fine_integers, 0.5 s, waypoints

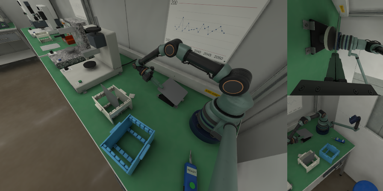R 317 36 914, -95 -11 -29, -29 -3 96, 0. Camera 41 409 1326, 52 -43 -74, -64 -77 0
31650,3635,91378,14902,-13275,-9809,0

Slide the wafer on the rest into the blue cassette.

32003,4460,94989,15929,-14083,-8787,0
